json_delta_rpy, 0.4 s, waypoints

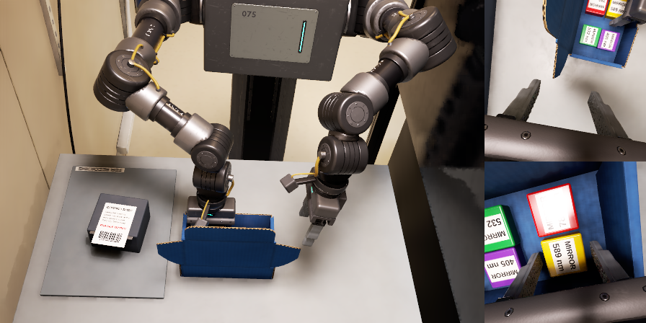R 574 -113 21, 17 1 -99, 6 -100 0, 68. L 649 95 218, 12 -18 -98, -99 -6 -11, 68. Base. Camera 1313 -53 1191, -65 0 -76, -6 100 5

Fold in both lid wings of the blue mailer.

{"right": {"position": {"x": -4.8, "y": -9.6, "z": 101.8}, "rotation": {"roll": 0.4, "pitch": -3.4, "yaw": 23.2}}, "left": {"position": {"x": 0.0, "y": -0.1, "z": 0.0}}}
